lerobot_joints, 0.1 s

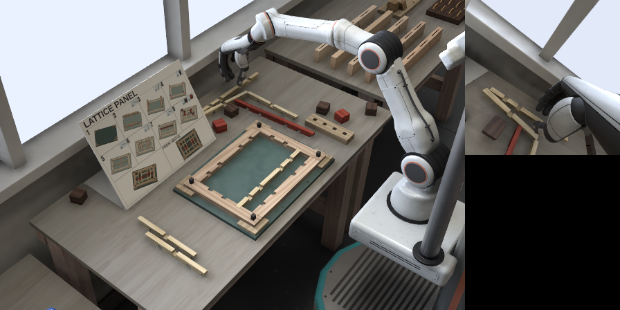R joints 5 30 75 -9 45 -16, 810 -35 77, -1 0 -100, 100 -3 -1, 24, tips 22 44 177, 33 89 178, 9 89 178, -14 57 94, -31 56 85. Torso joints 324. Base. Camera -312 1368 1318, 47 -58 -67, -78 -63 0
{"j1.pos": 4.8, "j2.pos": 30.3, "j3.pos": 74.6, "j4.pos": -8.9, "j5.pos": 44.8, "j6.pos": -16.2, "grip.pos": 17, "thumb_x.pos": 21.5, "thumb_y.pos": 44.2, "thumb_z.pos": 176.8, "index_x.pos": 33.3, "index_y.pos": 89.0, "index_z.pos": 178.3, "middle_x.pos": 8.7, "middle_y.pos": 89.2, "middle_z.pos": 178.0, "ring_x.pos": -14.2, "ring_y.pos": 56.9, "ring_z.pos": 93.9, "little_x.pos": -30.7, "little_y.pos": 55.6, "little_z.pos": 84.8, "t1.pos": 323.8, "forward.pos": 0.0, "left.pos": 0.0, "turn_left.pos": 0.0}

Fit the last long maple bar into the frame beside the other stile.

{"j1.pos": 4.8, "j2.pos": 31.8, "j3.pos": 73.3, "j4.pos": -8.7, "j5.pos": 44.1, "j6.pos": -15.8, "grip.pos": 17, "thumb_x.pos": 21.7, "thumb_y.pos": 44.1, "thumb_z.pos": 176.9, "index_x.pos": 33.3, "index_y.pos": 88.3, "index_z.pos": 178.1, "middle_x.pos": 8.7, "middle_y.pos": 89.5, "middle_z.pos": 178.1, "ring_x.pos": -14.3, "ring_y.pos": 56.9, "ring_z.pos": 93.2, "little_x.pos": -30.0, "little_y.pos": 55.7, "little_z.pos": 84.4, "t1.pos": 323.8, "forward.pos": 0.0, "left.pos": 0.1, "turn_left.pos": 0.0}
